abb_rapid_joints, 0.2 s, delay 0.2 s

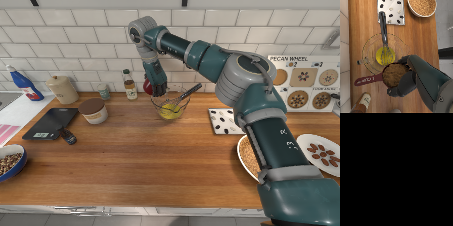R joints 102 2 -88 56 -88 102 1, 642 76 205, 42 38 -83, -47 -69 -55, 74, tips 15 3 124, 21 92 125, 4 91 125, -13 87 122, -27 87 109. Torso joints 706. Base. Head 0 44. Camera 137 -1 521, 72 1 -70, 1 -100 0
MoveAbsJ [102.5,2.4,-87.9,55.6,-87.6,102.4,1.4], vmax, fine, tool0;
g_MoveTo 74.2;
Set_thumb [14.7,2.7,124.1];
Set_index [21.1,92.3,125.0];
Set_middle [3.8,91.4,125.5];
Set_ring [-12.6,86.9,121.7];
Set_little [-27.4,86.8,108.9];
Set_torso [705.7];
Set_base [0.0,0.0,0.0];
Set_head [0.4,44.1];

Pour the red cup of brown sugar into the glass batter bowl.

MoveAbsJ [102.5,2.5,-87.9,55.7,-87.6,102.4,1.4], vmax, fine, tool0;
g_MoveTo 58.9;
Set_thumb [15.7,21.0,124.1];
Set_index [21.1,81.1,125.7];
Set_middle [3.8,83.9,125.1];
Set_ring [-12.3,84.5,121.6];
